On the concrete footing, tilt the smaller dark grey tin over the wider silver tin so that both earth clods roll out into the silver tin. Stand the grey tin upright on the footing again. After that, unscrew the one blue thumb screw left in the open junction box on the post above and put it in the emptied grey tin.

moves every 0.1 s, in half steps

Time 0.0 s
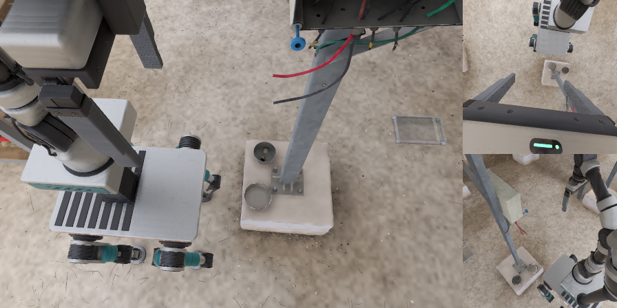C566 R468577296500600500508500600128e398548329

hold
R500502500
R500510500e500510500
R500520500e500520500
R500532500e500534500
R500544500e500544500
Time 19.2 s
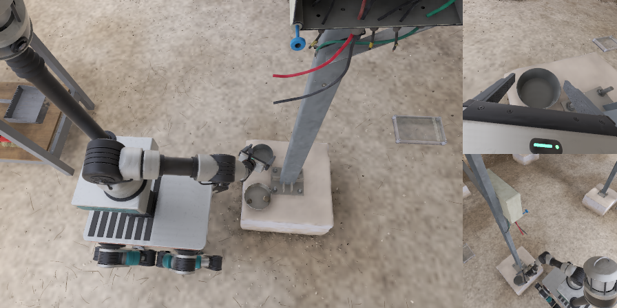C566 R521858411540564566585500448128e478733337

R481358483503498500500
R476348473506496500500
R474344463510494501500
R472344456514494502500
R473344449519494503460
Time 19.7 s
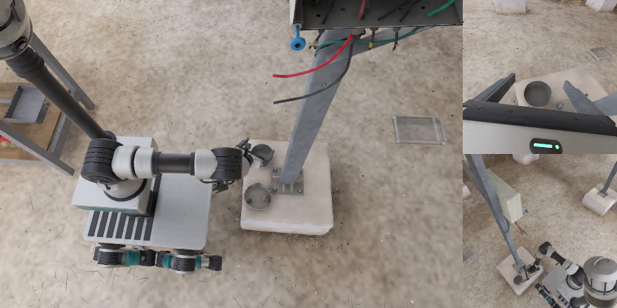C566 R516826404538561570587503450128e484702329

R474346445520492505460
R478346440522492506460
R481348437523492507460
R482350433523494507475
R482350430523494510500
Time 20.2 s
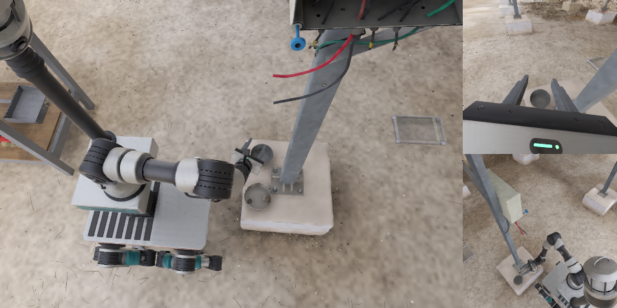C566 R512794391533551579588513455060e479678309

R485350430523494510500
R486350428525494511500
R488352427523494513500
R489352426523494513500
R491352427522494514500
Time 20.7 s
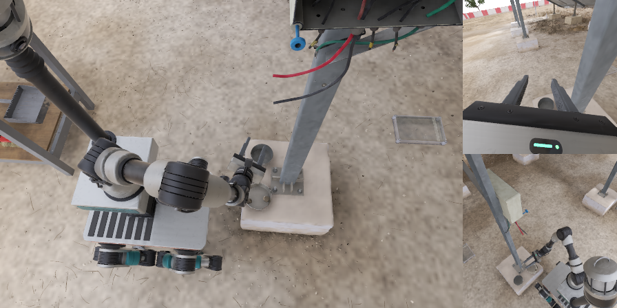C566 R509763376527540588588527461060e465655297

R493350427523494516500
R495350425523496516500
R498350425523496516500
R498350428522498517500
R499348429522498517500
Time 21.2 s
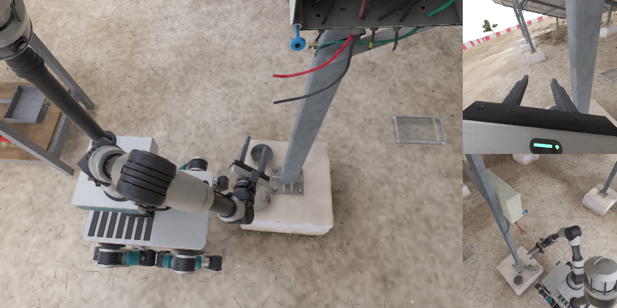C566 R509732361521528593584543468060e449638296

R500348428522498517500
R502348429522500517500
R505346432521500519500
R506346433521502519500
R508344434519502517500
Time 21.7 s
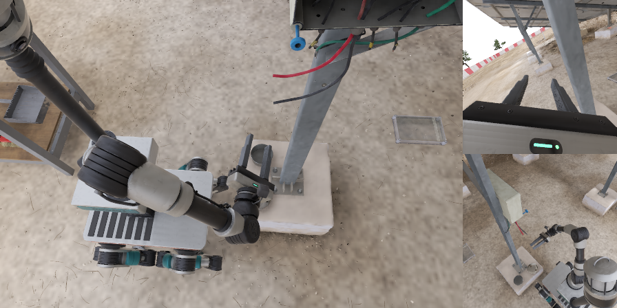C566 R509700346520517597578557474060e437627298

R508344437519502517500
R510342441518502519500
R510342444518502519500
R511340446518502519500
R513338450518500519500
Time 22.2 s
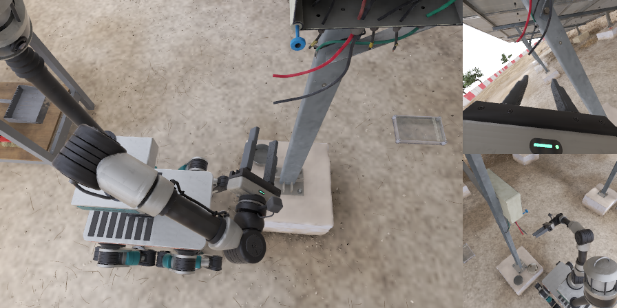C566 R511667334520508598569570480060e428622300

R515338454516500518500
R515338460515500519500
R517338464515500519500
R517336469512500519500
R517338475510500519500
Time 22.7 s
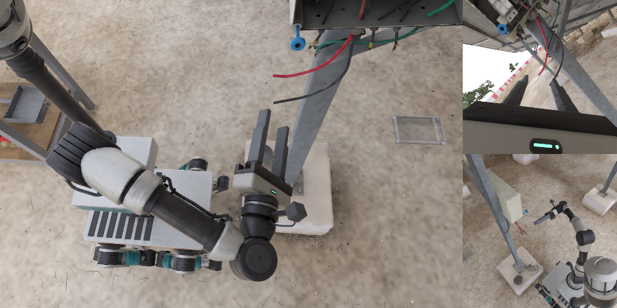C566 R515633326519502598559580487060e426620301

R518340484508500518500
R517348493507500517500
R516358501505500515500
R513374506505502512500
R511392512505502510500
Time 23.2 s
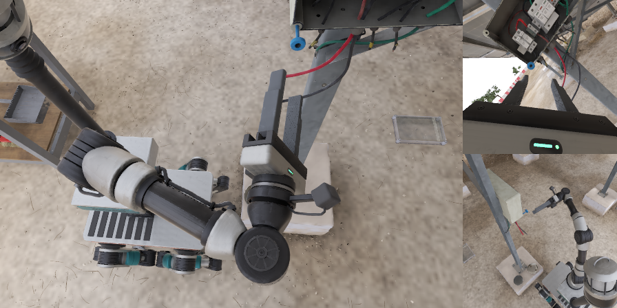C566 R518604326519501598549586489060e430623299

R509420511
R506452508
hold
hold
hold
R500500500
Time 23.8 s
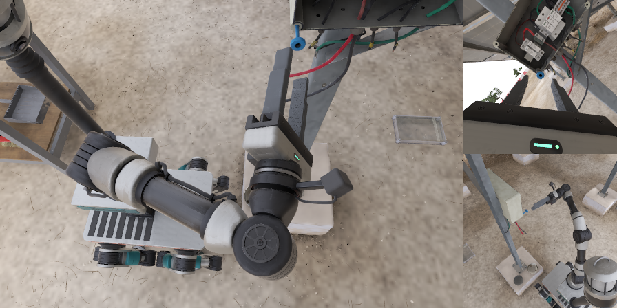C566 R518595327520500598548587491060e433625298

R500500503500498500475
R508502518499494499500
R516504533500486497500
R518504546500482494500
R514504550500478494500
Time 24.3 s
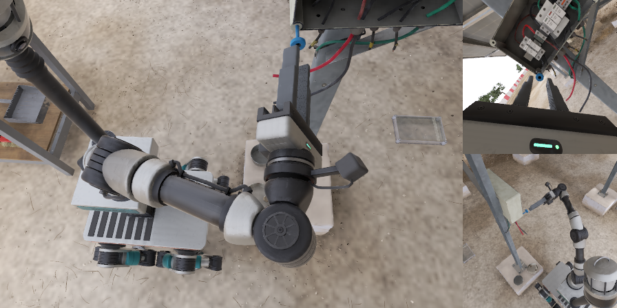C566 R521596332512500599550586494035e438628298

R507502549
R504500544500490497500
R500500535
R500500530
hold
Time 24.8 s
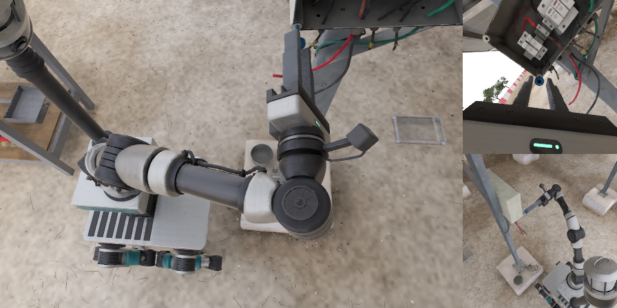C566 R521596341506500600552585497035e442629300

hold
R501500501
R501500501
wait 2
R500500500498498452480
R500500500495498401500
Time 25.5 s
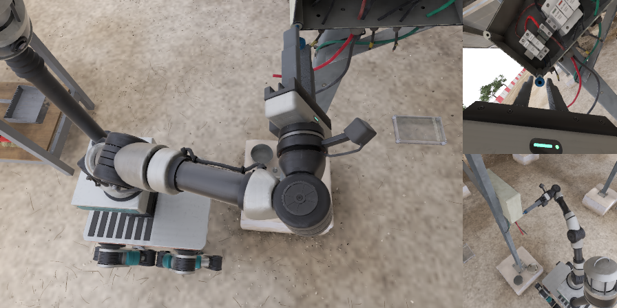C566 R521596341506500600563578496025e442629301

R501500501493500364500
R503500500492500353500
R501500501492500347500
R500500500492500347500
R500500500492500347500
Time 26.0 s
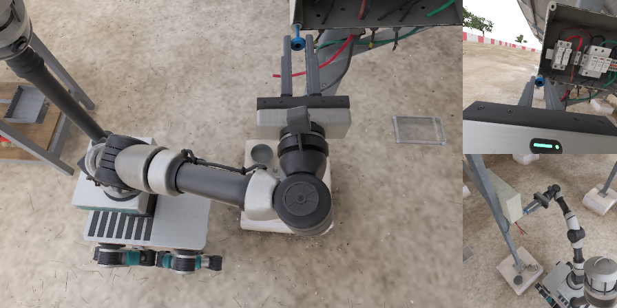C566 R521596341506500600598482494024e442629300

R500500500492500347500
R500500500492500347500
R500500500492500347500
R500500500492500347500
R500500500491500346500
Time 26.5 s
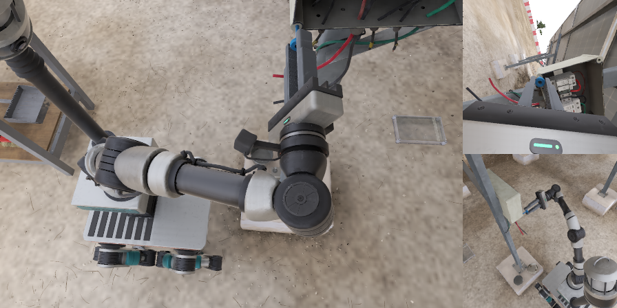C566 R522596341506500600528404498024e442630300

R500502500491500346500
R500502500492500347500
R500502500492500347500
R500502500492500347500
R500502500492500347500
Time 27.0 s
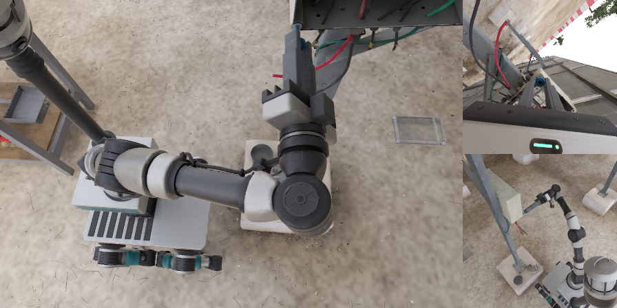C566 R522596341506500600426432504024e441630299

R500502500492500347500
R500504500492500347500
R500504500491500346500e502500504
R500504500492500347500
R501504499491500349500
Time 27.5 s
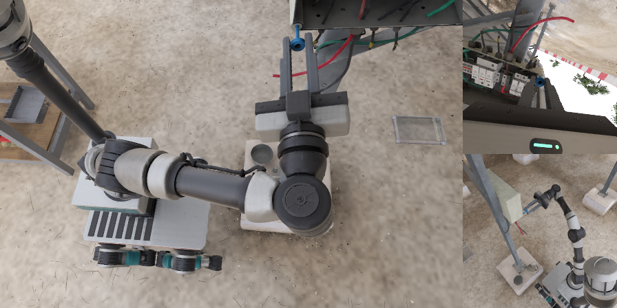C566 R521596341505499600407536505024e442630299

R500504497491500349500
R501504496492502347500
R501504496492502347500
R503502494491502355500
R503502494493500397500
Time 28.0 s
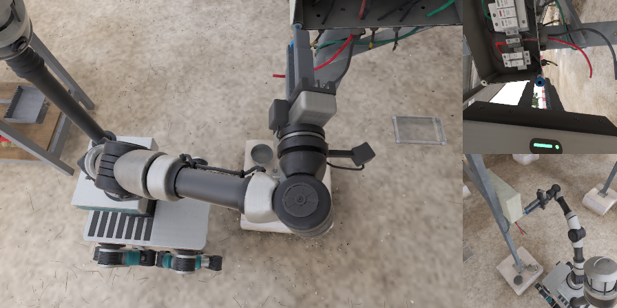C566 R521596341505500600488599501024e442630298

R503502494497500444500
hold
hold
hold
hold
R503502497503502551511
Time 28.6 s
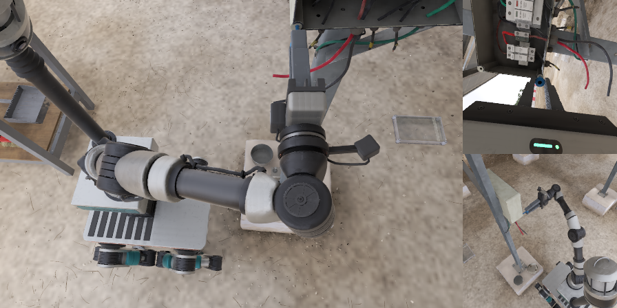C566 R521596341505500600504600500024e442631298

R503502500505502602500
R501502501506502640500
R499500501506500651500
R499500501508500653500
R500500500509500654500
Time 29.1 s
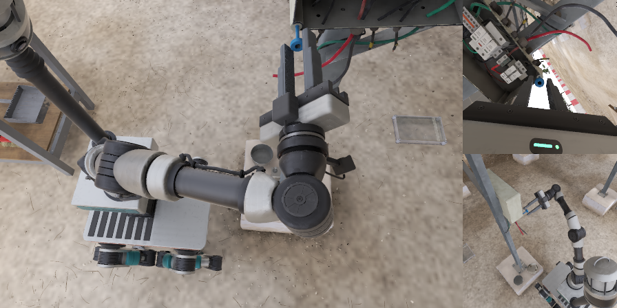C566 R521596341506500600425566504035e441630298

R500500500509500654500
R500500500508500655500
R500500500508500655500
R500500500508500655500
R500500500508500655500
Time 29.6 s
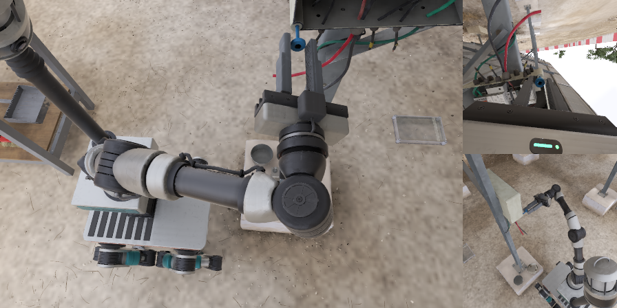C566 R521596341506500600408461506035e441630299

R500500500509500654500
R500500500509500654500
R500500500509500654500
R500500500508500655500
R500500500508498655500
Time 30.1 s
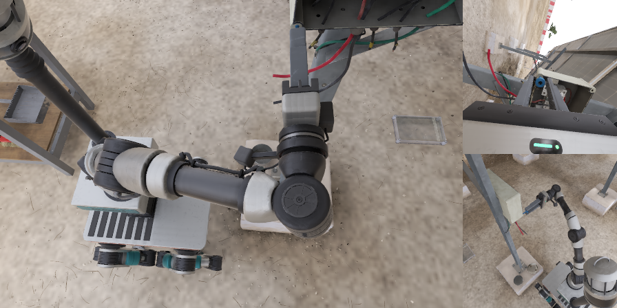C566 R521596341506500600495400500035e441630299

R500500500509500654500
R500500500509500654500
R500498500509500654500
R500500500508500655500
R500500500508500655500
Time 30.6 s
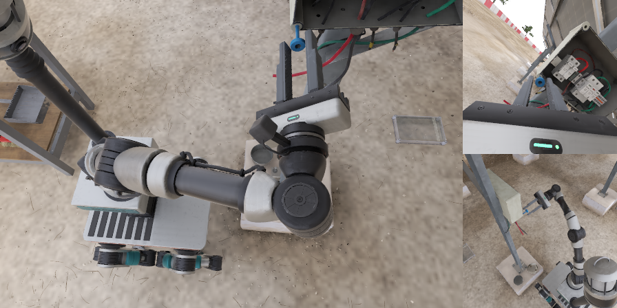C566 R521596341506500600588452495035e441630299

R500500500508500655500
R500500500509500654500e503498508
R500500500509500637500
R499500501503500554500
R500498500496500459480
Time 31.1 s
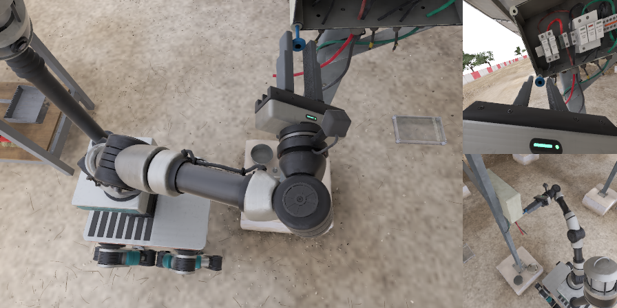C566 R521596341506500600589546495035e442629300

R501500499494500387500
R501500499493500356500
R500500500492500347500
R500500500492500347500
R500500500492500347500
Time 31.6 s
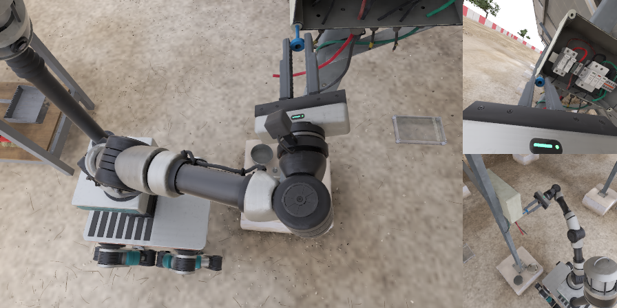C566 R521596341506500600589455495023e442630300

R500500500492500345500
R500500500492500345500
R499500499492500345500
R499502499491500346500
R499502499491500346500
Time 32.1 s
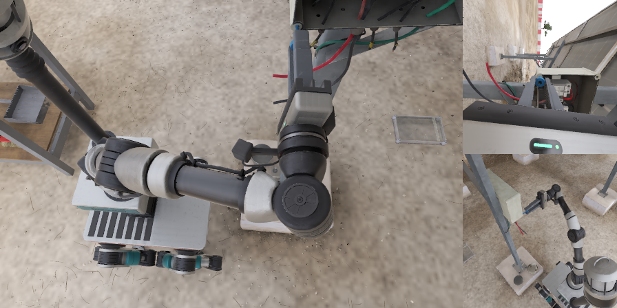C566 R522596341506500600498400500023e442630299

R499502499491500346500
R499502499491500346500
R499502499491500346500
R499502499492500345500e503500503
R500502500492500345500
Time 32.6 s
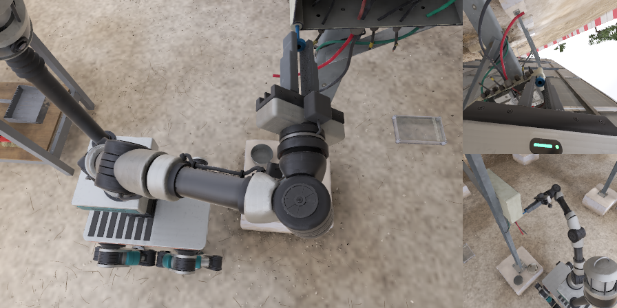C566 R521596341506499600409458505023e442630298

R500502500491500346500
R499502499491500346500
R500502497491500346500
R500502497492500345500
R501502496492500345500
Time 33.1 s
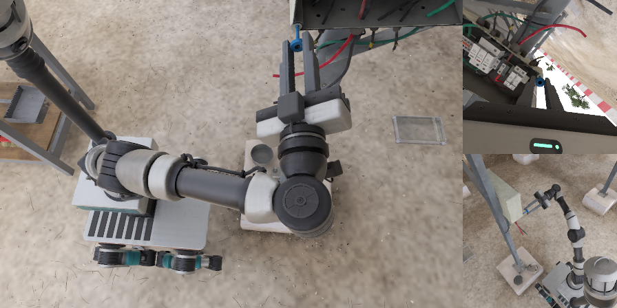C566 R521596341505500600423564504023e442631298

R500502494492500345500
R500502494492502353500
R501502493495502395500
R501502493497500444500
hold
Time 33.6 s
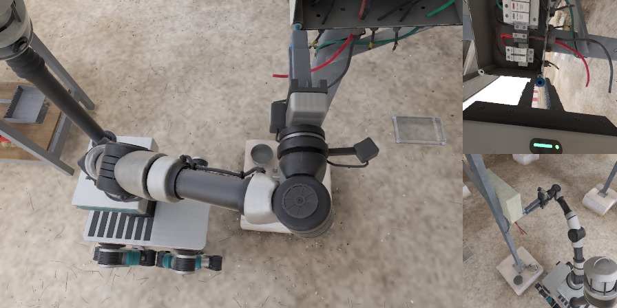C566 R521596341505500600501600500023e442631297

hold
hold
hold
R500502497503502551511
R501502499505502602500
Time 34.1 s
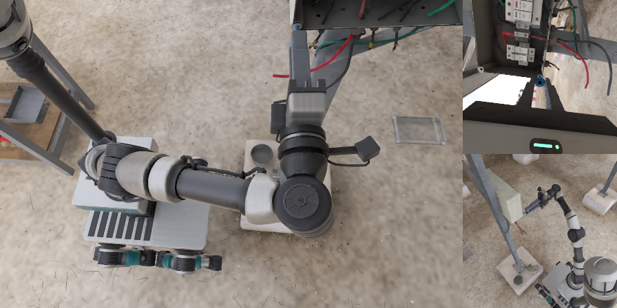C566 R521596340505500600498600500033e442631297

R500500503507500638500
R502500504508500650500
R501500501508500653500
R500500500508500655500
R499500501508500655500
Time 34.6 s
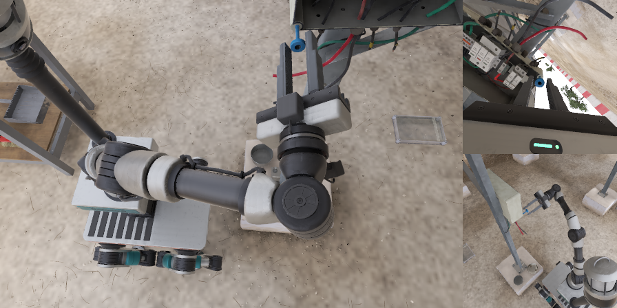C566 R521596341506500600412548505034e442631298

R500500500508500655500
R500500500509500654500
R500500500509500654500
R500500500509500654500
R500498500508498655500
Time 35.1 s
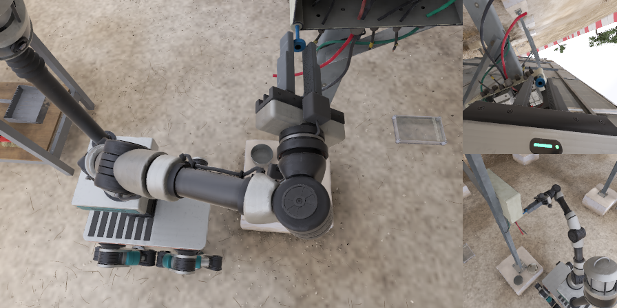C566 R521596341506500600419442505034e441630298

R500500500508498655500
R500500500508500655500e503496508
R500500500507500654500
R499500501508500653500
R500500500509500654500
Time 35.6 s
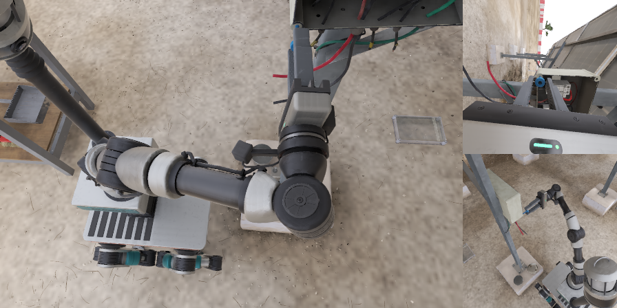C566 R521596341506500600517402499034e442630299

R500500500509500654500
R500500500508500655500
R500500500508500655500
R500500500508500655500
R500500500509500654500
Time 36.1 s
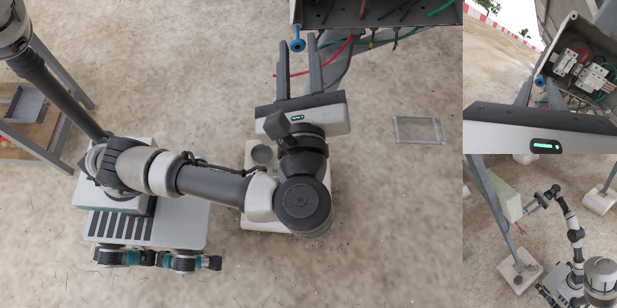C566 R521596341506500600596473495034e442630300

R500500500509500654500
R500500500507500638500
R500498500501500555500
R500500500496500459480
R500500500494500387500
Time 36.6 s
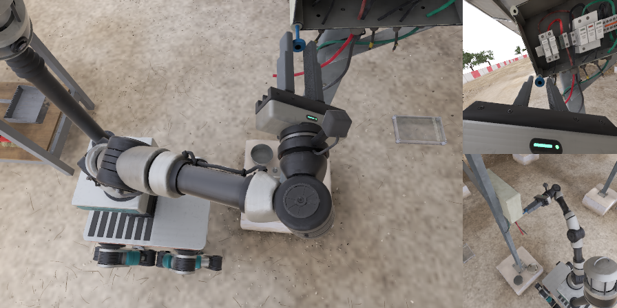C566 R521596341505500600593538495027e442630300

R501500499494500357500
R501500499492500347500
R500500500493500346500
R499500499492500345500
R499500499492500345500
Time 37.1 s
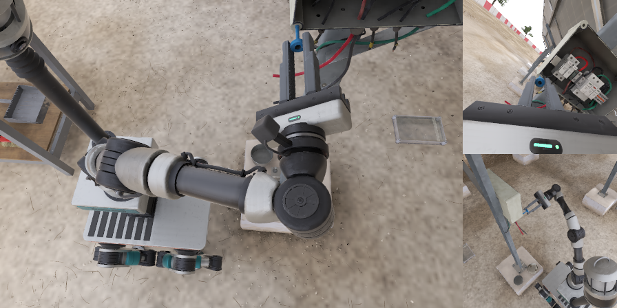C566 R521596341506500600577437496024e442630299

R499500499492500345500
R499500499492500345500e502500504
R499502499491500346500
R499502499491500346500
R499502499491500346500
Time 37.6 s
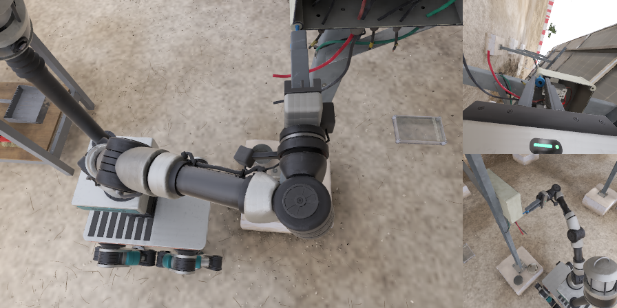C566 R522596341506500600476403501024e442630299

R499502499491500346500
R499502499491500346500
R499502499491500346500
R499502499491500346500
R499502499492500345500
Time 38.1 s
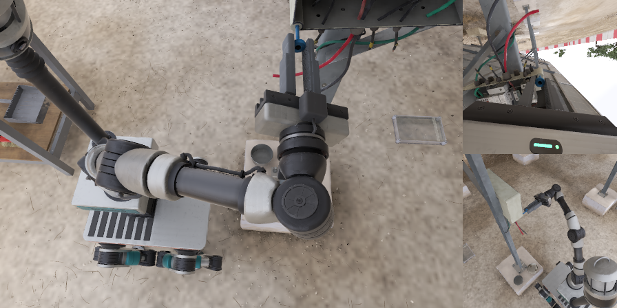C566 R521596340506500600402479506024e442630299

R500502497492500345500
R500504497491500346500
R501502496491500346500
R500502494491500346500
R500502494492500345500
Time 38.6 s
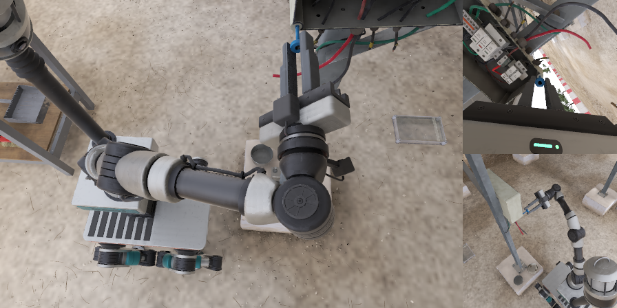C566 R521596340505500600439579503024e442631298

R501502493492500353500
R501502493495500395500
R501502493497500444500
hold
hold
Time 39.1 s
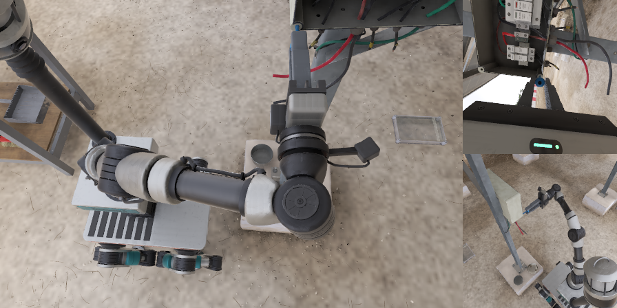C566 R521596340505500600503600500024e442631297

hold
hold
R501502496503500551511
R501502499505500602500
R500502500507500638500
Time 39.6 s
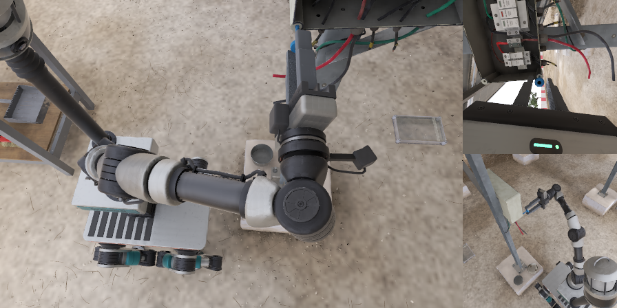C566 R521596340505500600471596502035e442631297

R499500504508500650500e498492511
R500498503508500653500
R501500501508500655500
R500500500508500655500
R500500500508500655500
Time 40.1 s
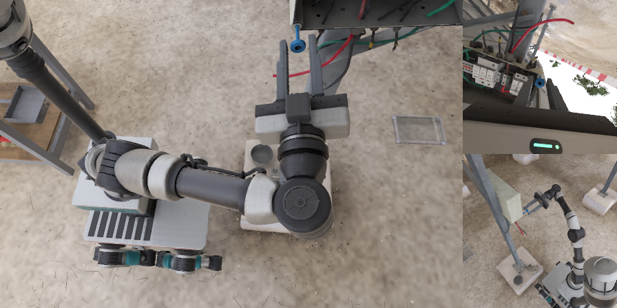C566 R521596340506500600401516506035e442630299

R500500500507500654500
R500500500507500654500
R500500500508500655500
R500500500508500655500
R500500500509500654500
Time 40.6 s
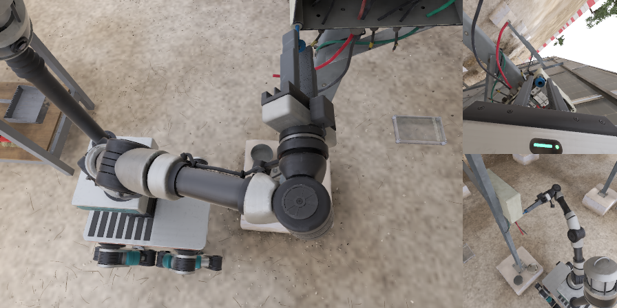C566 R521596340506500600443418504035e442630299

R500500500509500654500
R500500500509500654500
R500500500508500655500
R500500500508500655500
R500500500508500655500
